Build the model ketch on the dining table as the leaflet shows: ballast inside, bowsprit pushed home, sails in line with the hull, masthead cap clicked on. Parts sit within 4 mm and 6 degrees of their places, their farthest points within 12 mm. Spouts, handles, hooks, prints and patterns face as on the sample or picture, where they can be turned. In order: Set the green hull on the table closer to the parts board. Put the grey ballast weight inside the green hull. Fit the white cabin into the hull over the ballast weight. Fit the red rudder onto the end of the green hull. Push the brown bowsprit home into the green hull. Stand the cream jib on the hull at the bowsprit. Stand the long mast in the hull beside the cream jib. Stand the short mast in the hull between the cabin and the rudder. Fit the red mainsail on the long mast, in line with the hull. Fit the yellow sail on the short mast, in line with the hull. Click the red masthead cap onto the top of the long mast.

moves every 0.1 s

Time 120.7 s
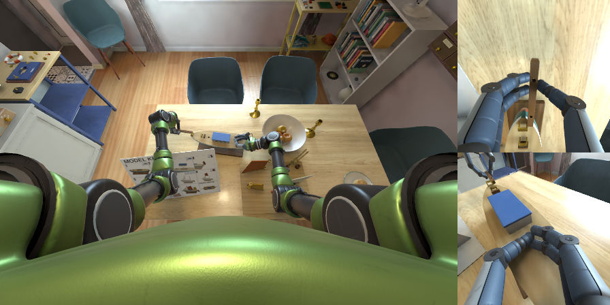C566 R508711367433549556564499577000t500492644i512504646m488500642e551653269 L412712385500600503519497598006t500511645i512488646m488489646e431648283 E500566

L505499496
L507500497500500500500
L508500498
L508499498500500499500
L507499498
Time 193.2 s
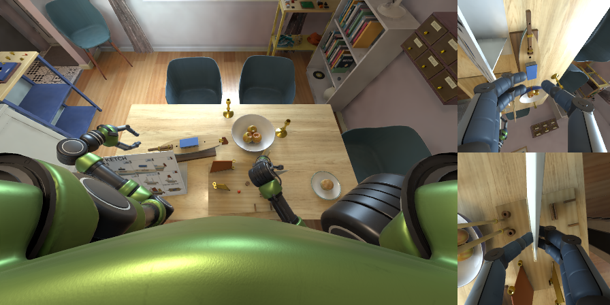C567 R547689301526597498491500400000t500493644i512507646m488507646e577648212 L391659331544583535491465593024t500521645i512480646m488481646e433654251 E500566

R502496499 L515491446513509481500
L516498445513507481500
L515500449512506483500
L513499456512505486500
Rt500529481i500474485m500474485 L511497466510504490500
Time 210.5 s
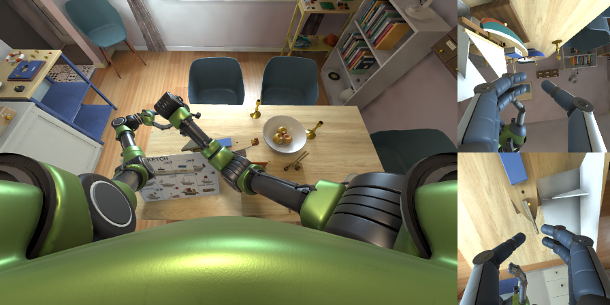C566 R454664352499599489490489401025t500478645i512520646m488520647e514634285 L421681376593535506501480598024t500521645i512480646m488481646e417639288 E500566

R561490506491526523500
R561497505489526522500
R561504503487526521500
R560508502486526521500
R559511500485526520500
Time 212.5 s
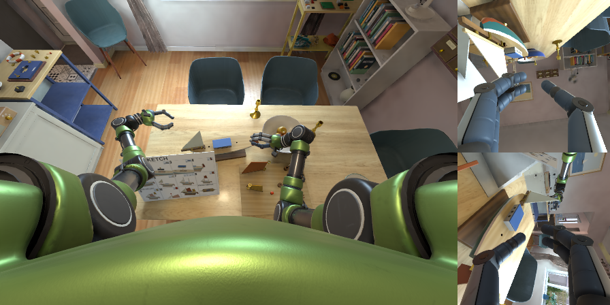C566 R537679342406525524477403513025t500478645i512520646m488520647e559655249 L420681377593535506501480598024t500521645i512480646m488481646e416638288 E500566

R538509479485525520500
R537508478485525520500 L500499499
R536509478486525521500
R535508477486526521500
R534508477487526521500
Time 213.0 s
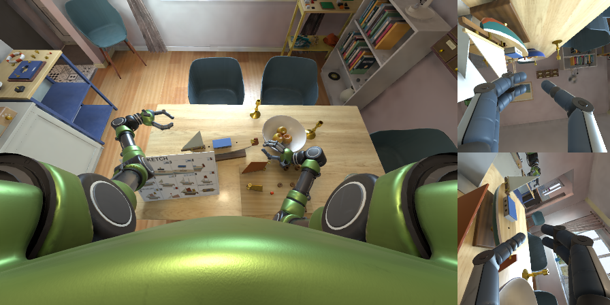C566 R552682335416508554514407535025t500478645i512520646m488520647e553655239 L420681377593535506501480598024t500521645i512480646m488481646e415638289 E500566

R534509477487526521500
R533510477488526522500
R532510477488526522500
R532510478489525523500
R531511478489525523500
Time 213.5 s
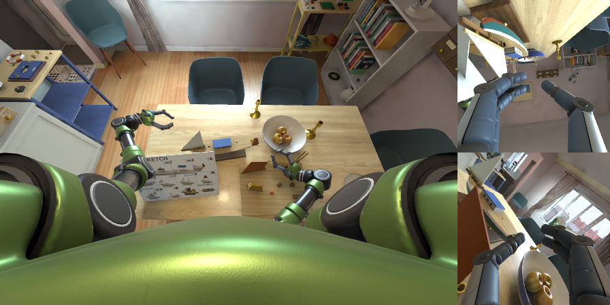C566 R566685326441497580554425537025t500478645i512520646m488520647e544654234 L420681377593535506501480598024t500521645i512480646m488481646e415638289 E500566

R531513479490525524500
R530515479491525525500
R530518480492524525500
R531521481492524526500
R532524483493523526500
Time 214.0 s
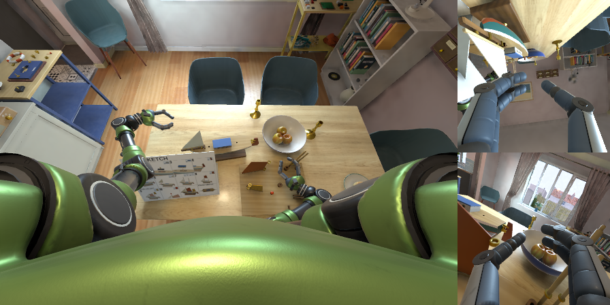C566 R580692319474494596586454521025t500478645i512520646m488520647e538653236 L420681377593535506501480598024t500521645i512480646m488481646e416638289 E500566

R532527484494523527500
R532530487495522527500
R531531491496520526500
R529529498497517523500
R525525504497514519500
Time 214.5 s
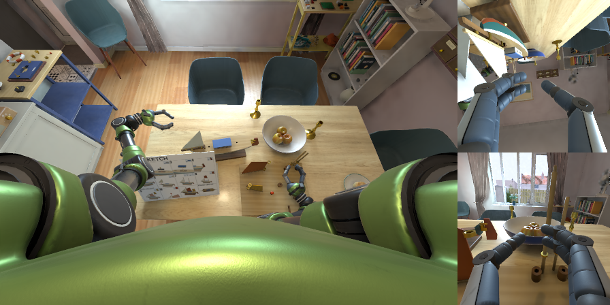C566 R593704314505497600599489495025t500478645i512520646m488520647e540654240 L420681377593535506501480598024t500521645i512480646m488481646e416638289 E500566

R519517509498509513500
R512510511499506507500 L501499499
R507505509499503503500
hold
hold
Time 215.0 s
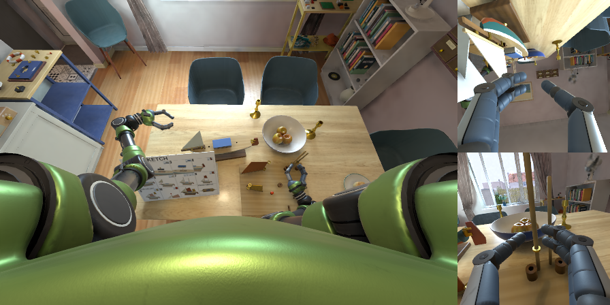C566 R598709318514500599599501486025t500478645i512520646m488520647e544654241 L420681377593535506501480598024t500521645i512480646m488481646e415638289 E500566

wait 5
R500500499
hold
hold
R502499504
R503499509
R505499515
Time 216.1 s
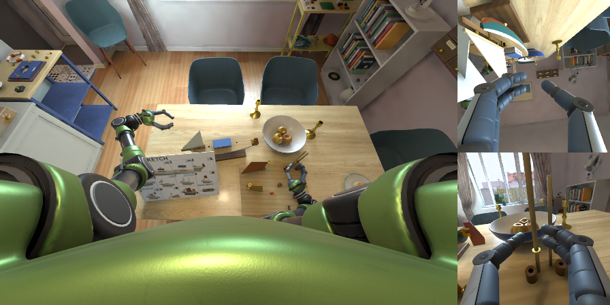C566 R599709320514500599599501486025t500478645i512520646m488520647e545654241 L420681377593535506501480598024t500521645i512480646m488481646e416638289 E500566

R504499517
R504499516
R503499513
hold
R501500503
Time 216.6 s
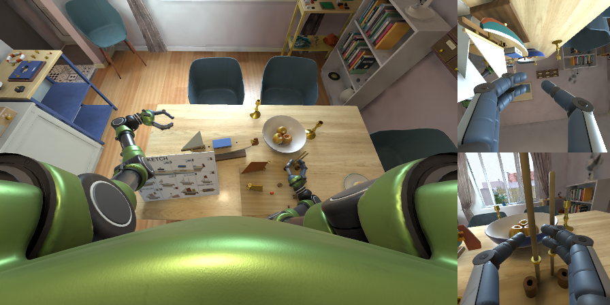C566 R600708326514500599599501486025t500478645i512520646m488520647e548655240 L420681377593535506501480598024t500521645i512480646m488481646e415638289 E500566

hold
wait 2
R500499500500501499500
R500498500t500503500i500496500m500496500
Rm500495500
R500498499501500500500t500504500i500495500m500495500
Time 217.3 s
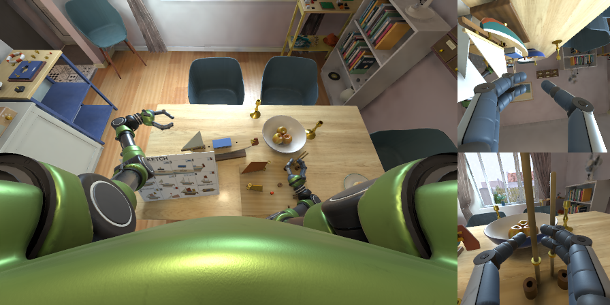C566 R600708326515500599599500485021t500480645i512518646m488518647e547655240 L420681377593535506501480598024t500521645i512480646m488481646e415638289 E500566

Rt500504501i500495500m500495500
Ri500495500m500495500
Rt500504500i500495500m500495500
Rt500505500i500495500m500495500
Rt500506500i500495500m500495500
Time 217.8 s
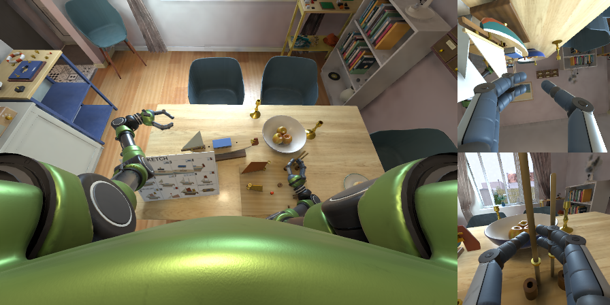C566 R600708326515499599599500485009t500485646i512511647m488511647e547655240 L420681377593535506501480598024t500521645i512480646m488481646e415638289 E500566

Rt500501500i500495500m500495500
Rt500503499i500497499m500497499
Rt500508496i500494497m500494497
Rt500514493i500492495m500491495
Ri500491496
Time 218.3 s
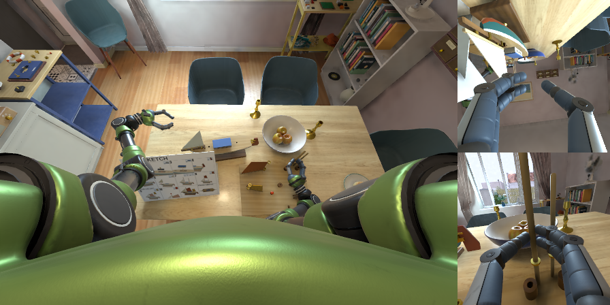C566 R600708326515499599599500485005t500487645i512510647m488510647e547655240 L420681377593535506501480598024t500521645i512480646m488481646e415638289 E500566

Ri500490496m500490496
Rm500489496
Rt500511496
hold
hold
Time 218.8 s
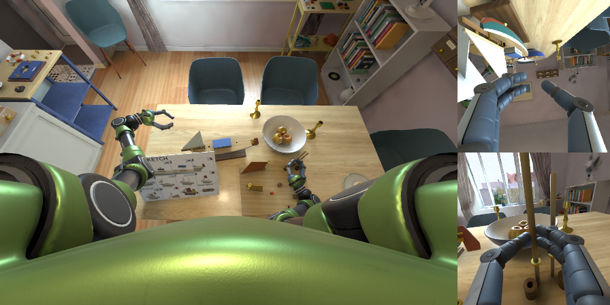C566 R600708326515499599599500485005t500488645i512510647m488510647e547655240 L420681377593535506501480598024t500521645i512480646m488481646e415638289 E500566

R501493499
R501486499
R501479499
R499475499
R495472501500498500500
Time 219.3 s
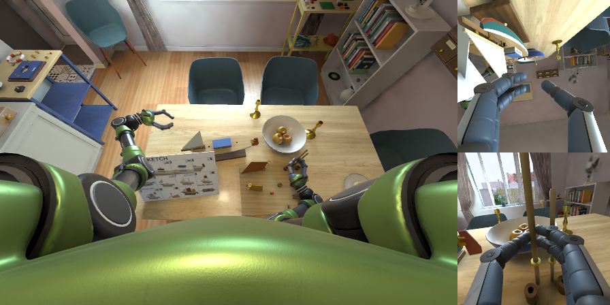C566 R600702326515500599599500485005t500488645i512510647m488510647e544654239 L420681377593535506501480598024t500521645i512480646m488481646e415638289 E500566

R487471503500495500500
R475471508501489500500
R461472511501483500500
R451474515501479500500
R444477516501476500500
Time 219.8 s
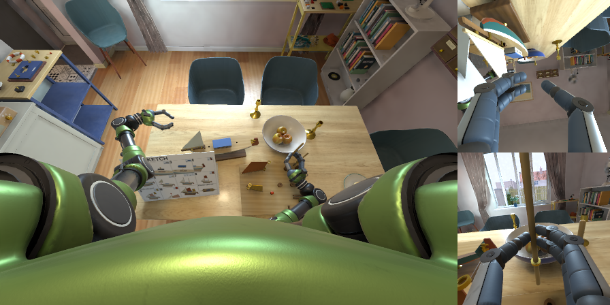C566 R588691330499499600600500501005t500488645i512510647m488510647e540653234 L420681377593535506501480598024t500521645i512480646m488481646e416638289 E500566

R441479516501475500500
R440479516501474501500
R439480516501475501500
R437481516501475501500
R436483516501474501500
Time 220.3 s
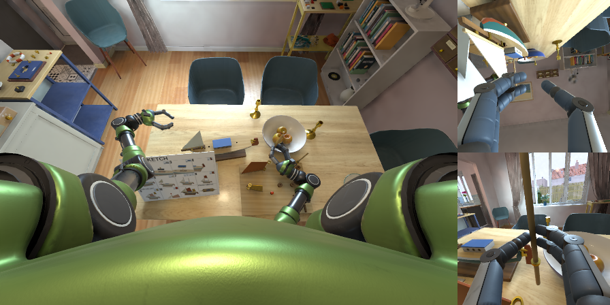C566 R562683337465499594594500535005t500488645i512510647m488510647e545653230 L420681377593535506501480598024t500521645i512480646m488481646e416638289 E500566

R435483515501474501500
R435484515502475501500
R434485514502475501500
R433485514501475501500
R432486514501476501500
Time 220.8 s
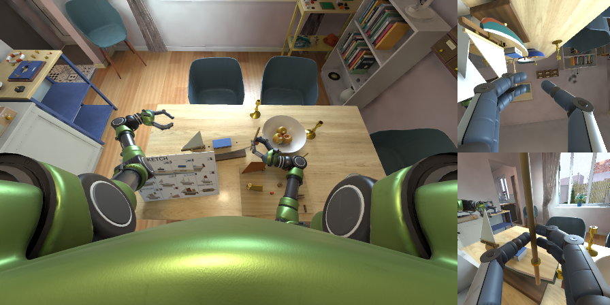C566 R534676343435497576576501565005t500488645i512510647m488510647e554655235 L420681377593535506501480598024t500521645i512480646m488481646e416638289 E500566

R432487514501476500500
R432487514501477500500
R432489514501477500500
R431490514501478501500
R431493513501478500500
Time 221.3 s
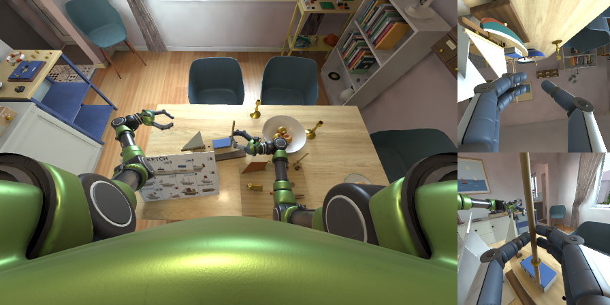C566 R506672348414495551551500586005t500488645i512510647m488510647e558655251 L420681377593535506501480598024t500521645i512480646m488481646e416638289 E500566

R431497513501478499500
R434503511500479498500
R439510509499481497500
R450517506499485497500
R463521503499488497500t500511496i500489495m500489495
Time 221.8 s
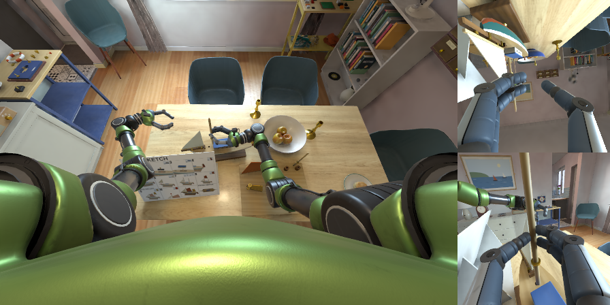C566 R479674352403497525525499597005t500488645i512510647m488510647e552651273 L420681377593535506501480598024t500521645i512480646m488481646e416638288 E500566

R478521501
R489518499500496498500
hold
R500505499
hold
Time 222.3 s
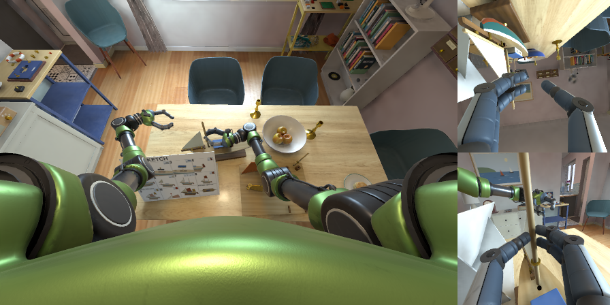C566 R473681353402500519519499598005t500487645i512510646m488509647e549647281 L420681376593535506501480598024t500521645i512480646m488481646e416638288 E500566

R501500499
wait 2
R501502499
R501506500499500500500
R501507501
R501506501
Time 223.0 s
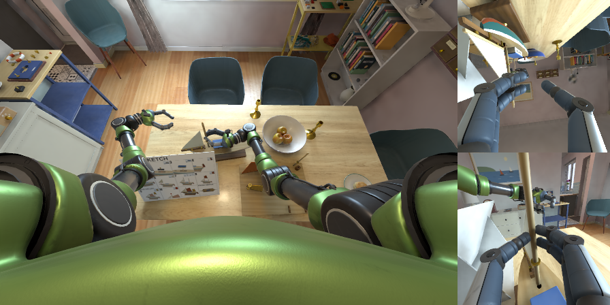C566 R473682353402500519519500598005t500487645i512510646m488509647e549647283 L420681376593535506501480598024t500521645i512480646m488481646e416638288 E500566

R501504501
hold
hold
hold
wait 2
R501499498
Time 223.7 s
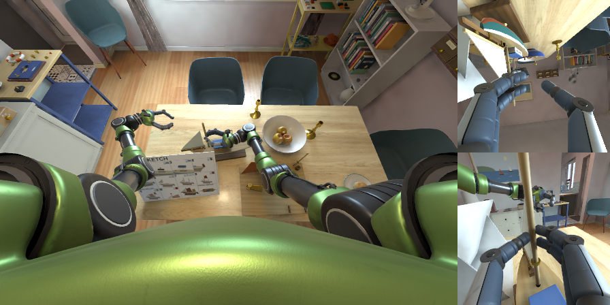C566 R473684354402500519519500598005t500487645i512510646m488509647e549646284 L420681376593535506501480598024t500521645i512480646m488481646e416638288 E500566

R502498497
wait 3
R501499499
hold
hold
R501501499
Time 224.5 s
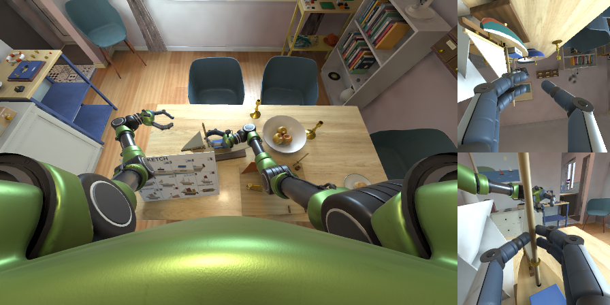C566 R473684353402500519519500598005t500487645i512510646m488509647e549646283 L420681376593535506501480598024t500521645i512480646m488481646e416638288 E500566

R501503499
R501504500501500499500
R501504499
R501503499
hold
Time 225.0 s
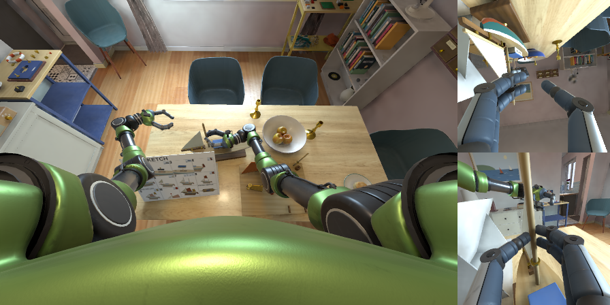C566 R473685353402501519519499598005t500487645i512510646m488509647e549646284 L420681376593535506501480598024t500521645i512480646m488481646e416638288 E500566

hold
hold
hold
R501502499t500519491i500483492m500482491
R501504499499500500500t500529483i500475486m500474485
R501505499t500530482i500474486m500473485
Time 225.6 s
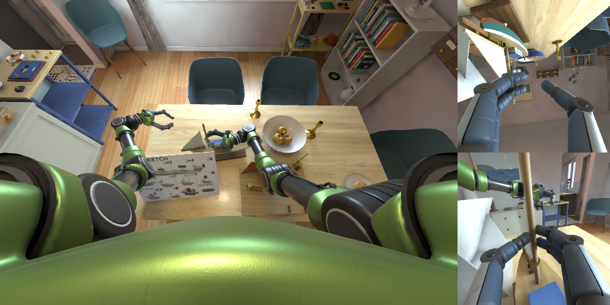C566 R473686354402501519519500598004t500488644i512509646m488509646e548646285 L420681376593535506501480598024t500521645i512480646m488481646e416638288 E500566

R501504499
R501503499
Rm500473485
hold
hold
R501504498
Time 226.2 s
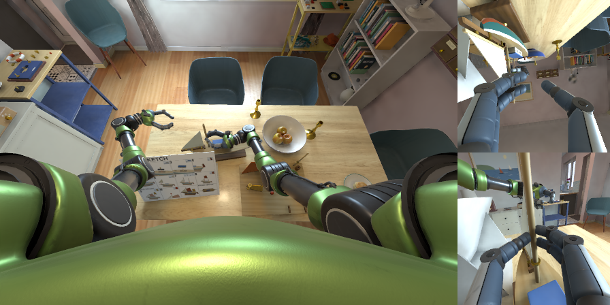C566 R473687354402501519519500598003t500488644i512509646m488509646e548645286 L420681376593535506501480598024t500521645i512480646m488481646e416638288 E500566

R501507498
R501510499
R501511499
R501511499
R500510499499500499500
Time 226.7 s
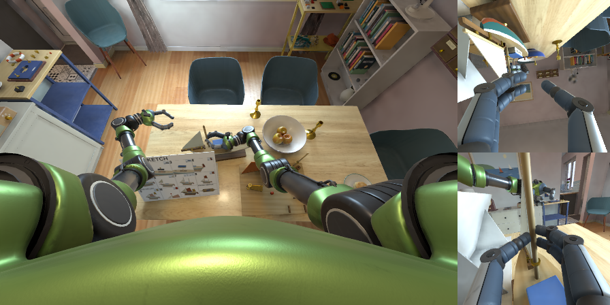C566 R473690354402500519519500598003t500488644i512509646m488509646e547644289 L420681376593535506501480598024t500521645i512480646m488481646e416638288 E500566

R500509499
R501508499
hold
hold
hold
hold
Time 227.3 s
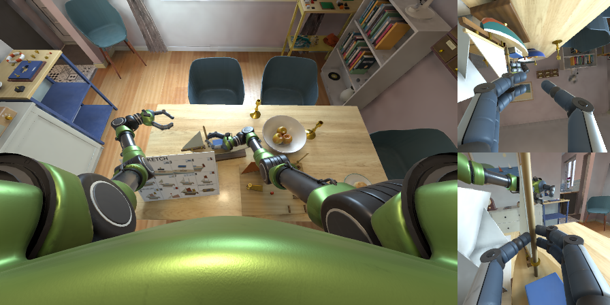C566 R473692354402501519519500598003t500488644i512509646m488509646e547642292 L420681377593535506501480598024t500521645i512480646m488481646e416638289 E500566

R501500498t500529483i500474485
R501499498
hold
R501499498t500522488i500480489m500479489
Rt500508497i500493497m500493497
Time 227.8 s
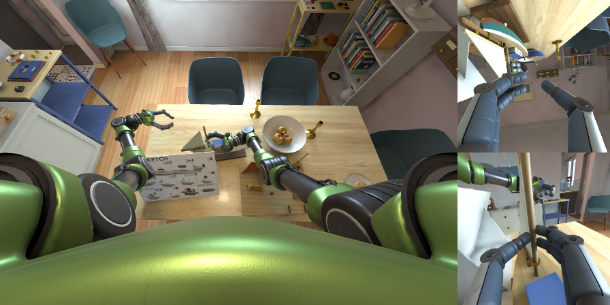C566 R473692354402502519519501598004t500488644i512509646m488509646e547642291 L420681376593535506501480598024t500521645i512480646m488481646e416638288 E500566

Rt500499500i500501500m500501500
Rt500498500i500502500m500502500
Rt500497500i500503500m500503500
Rt500496500i500504500m500503500
Rt500493500i500508500m500508500
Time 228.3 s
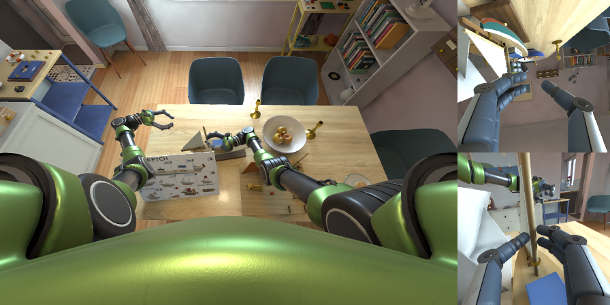C566 R473692354402502519519501598012t500484645i512513646m488513647e547642291 L420681376593535506501480598024t500521645i512480646m488481646e416638288 E500566

Rt500495501i500506500m500507500
Rt500497501m500505500
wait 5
R501498499
hold
hold
hold
R509498497 L502492503501501501500
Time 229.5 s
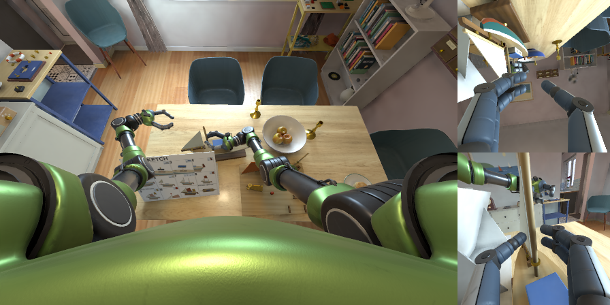C566 R473692354402502519519501598022t500480646i512519646m488519647e547642291 L420681376593535506501480598024t500521645i512480646m488481646e416638288 E500566

R516498495t500499500i500501500m500501500 L504483507503502502500
R525499494 L507469514506504503500
R529499493502500500500 L511457518508505505500
R530499494507499498500i500501500 L515445522511507506500
R529499494514497497500 L518437523512507506500
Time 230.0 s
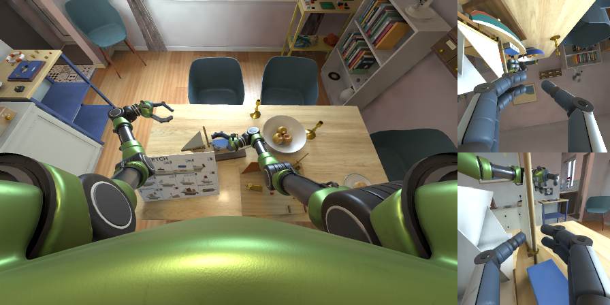C566 R482692352402502518518498598023t500479646i512519646m488520647e551646286 L423669382592539504507473596024t500521645i512480646m488481646e417637291 E500566

R525499494520495495500 L521433522513508506500
R522500494524494494500 L523431520513508507500
R520501494526493493500 L525430518514507507500
R519503493527492492500 L526431515514507507500
R519504492527490491500 L527433512514507506500
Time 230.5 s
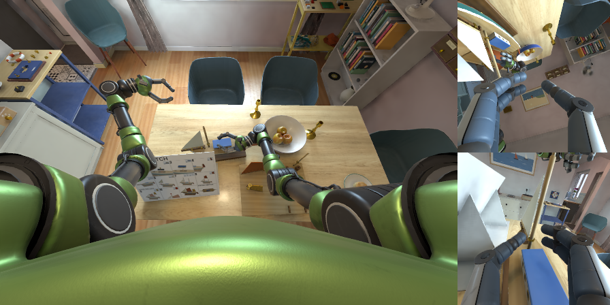C566 R491693350401506511509466594024t500479646i512520646m488520647e554648281 L431641391588548503521457588024t500521645i512480646m488481646e419633298 E500566

R519505491527489491500 L527436509513506506500
R520505490527488491500 L525444506511505505500
R521506489526488491500 L521453503509504504500
R521507488525486491500 L517465500507503503500
R522507488524485491500 L512475499505503502500
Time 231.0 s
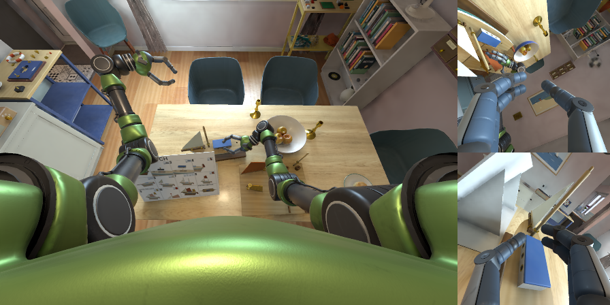C566 R499695346401516499488434574024t500479646i512520646m488520647e556650276 L440620394584554504530446579024t500521645i512480646m488481646e421630303 E500566

R523507489523484490500 L508485499
R524506490523483490500
R525506492522482489500
R525505492521482489500
R526504494520481488500
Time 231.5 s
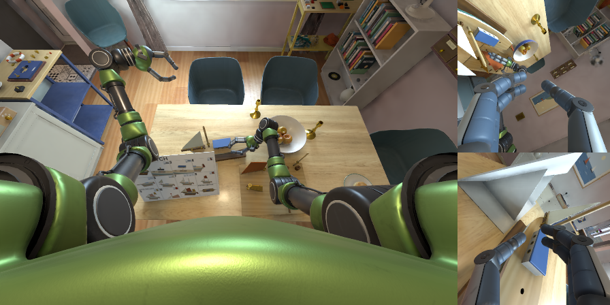C566 R508699342407533483463418544024t500479646i512520646m488520647e556651273 L442616394584554504532445577024t500521645i512480646m488481646e421629305 E500566

R527503495519480488500 L500499498
R528501497517479487500
R529501498516478487500
R529499499515478486500
R530498500513477485500
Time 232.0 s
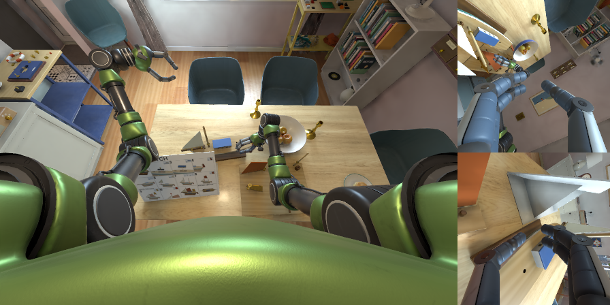C566 R520700340422555469440420509024t500479646i512520646m488520647e556651273 L442616394584554504532445577024t500521645i512480646m488481646e421629304 E500566

R530497500512477484500
R530495500510477484500
R530494499509477483500
R530492499507477482500
R531490498505477481500
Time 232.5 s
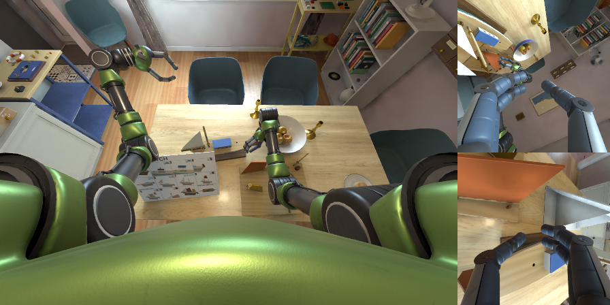C566 R533699340450575457426437476024t500479646i512520646m488520647e555651273 L442616394584554504532445577024t500521645i512480646m488481646e421629304 E500566

R531488498504477481500
R530486496502478480500
R530485494501478479500
R530483491500479478500
R530482489499480478500
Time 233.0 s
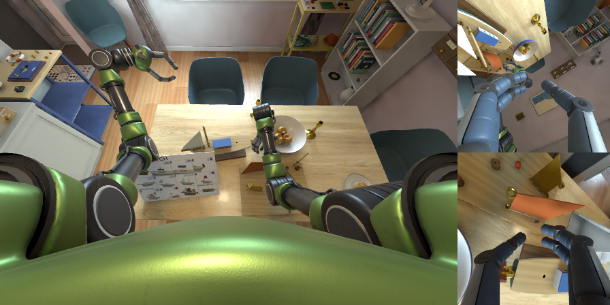C566 R546694338488586450423460450024t500479646i512520646m488520647e553651273 L442616394584554504532445577024t500521645i512480646m488481646e421629304 E500566

R528482486498481477500
R526482483496482477500
R524484478494482476500
R521487475493483476500
R518491471492483476500
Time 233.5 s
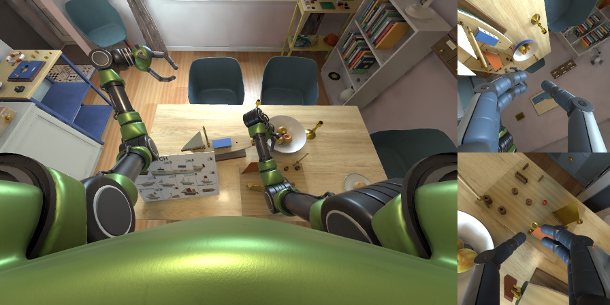C566 R558687331529580447429481432024t500479646i512520646m488520647e551653266 L442616394584554504532445577024t500521645i512480646m488481646e421629304 E500566

R516494469492483476500
R514496468491484477500
R513497470491485479500
R511496475492487482500
R510495480494490485500
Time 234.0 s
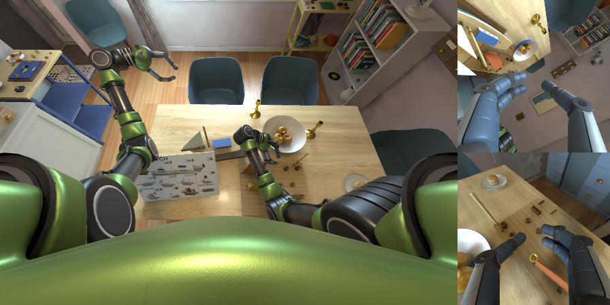C566 R564685320563559450442493419024t500479646i512520646m488520647e553655254 L442616394584554504532445577024t500521645i512480646m488481646e421629305 E500566

R508493486496493488500
R506493490497495491500
R504494495
hold
hold
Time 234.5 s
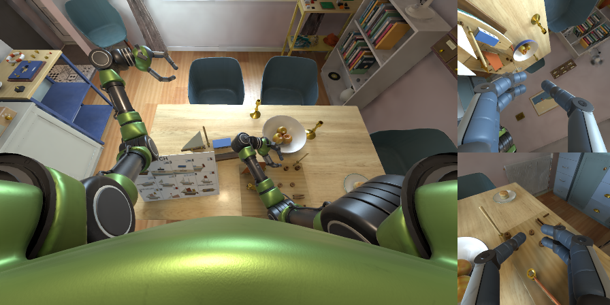C566 R566682316573549452447496415024t500479646i512520646m488520647e555655250 L442616394584554504532445577024t500521645i512480646m488481646e421629305 E500566

hold
hold
hold
hold
R501501499
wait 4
B498496505
